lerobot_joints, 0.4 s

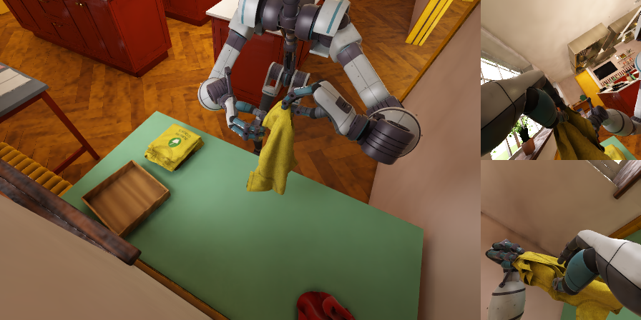R joints 61 12 -31 109 53 -43 80, 724 173 426, -8 100 1, 100 8 0, 37, tips 21 29 153, 30 86 154, 6 86 155. L joints 90 47 -35 75 150 -82 -60, 726 247 546, -8 -82 -57, 6 57 -82, 0, tips 23 -43 154, 30 -65 155, 5 -63 155. Torso joints 485. Base. Camera 1232 350 974, -51 -26 -82, -48 88 2
{"right_j1.pos": 61.1, "right_j2.pos": 12.1, "right_j3.pos": -30.6, "right_j4.pos": 109.3, "right_j5.pos": 53.4, "right_j6.pos": -43.4, "right_j7.pos": 79.5, "right_grip.pos": 31, "right_thumb_x.pos": 21.3, "right_thumb_y.pos": 29.4, "right_thumb_z.pos": 153.5, "right_index_x.pos": 29.5, "right_index_y.pos": 86.3, "right_index_z.pos": 154.3, "right_middle_x.pos": 5.7, "right_middle_y.pos": 86.3, "right_middle_z.pos": 154.6, "left_j1.pos": 89.7, "left_j2.pos": 47.0, "left_j3.pos": -35.1, "left_j4.pos": 75.3, "left_j5.pos": 150.3, "left_j6.pos": -82.3, "left_j7.pos": -59.7, "left_grip.pos": 0, "left_thumb_x.pos": 23.4, "left_thumb_y.pos": -43.4, "left_thumb_z.pos": 153.8, "left_index_x.pos": 29.5, "left_index_y.pos": -65.1, "left_index_z.pos": 155.2, "left_middle_x.pos": 4.8, "left_middle_y.pos": -62.9, "left_middle_z.pos": 155.2, "t1.pos": 485.1, "forward.pos": 0.0, "left.pos": 0.0, "turn_left.pos": 0.0}

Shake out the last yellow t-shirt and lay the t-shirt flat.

{"right_j1.pos": 61.6, "right_j2.pos": 12.6, "right_j3.pos": -31.9, "right_j4.pos": 109.0, "right_j5.pos": 52.6, "right_j6.pos": -42.3, "right_j7.pos": 80.8, "right_grip.pos": 31, "right_thumb_x.pos": 21.5, "right_thumb_y.pos": 29.1, "right_thumb_z.pos": 153.5, "right_index_x.pos": 29.5, "right_index_y.pos": 86.4, "right_index_z.pos": 154.3, "right_middle_x.pos": 5.8, "right_middle_y.pos": 86.1, "right_middle_z.pos": 154.6, "left_j1.pos": 89.5, "left_j2.pos": 47.0, "left_j3.pos": -35.1, "left_j4.pos": 75.3, "left_j5.pos": 150.3, "left_j6.pos": -82.3, "left_j7.pos": -59.8, "left_grip.pos": 0, "left_thumb_x.pos": 23.5, "left_thumb_y.pos": -65.0, "left_thumb_z.pos": 146.0, "left_index_x.pos": 28.9, "left_index_y.pos": -49.9, "left_index_z.pos": 149.0, "left_middle_x.pos": 6.6, "left_middle_y.pos": -55.5, "left_middle_z.pos": 150.5, "t1.pos": 486.1, "forward.pos": -0.1, "left.pos": 0.0, "turn_left.pos": 0.0}
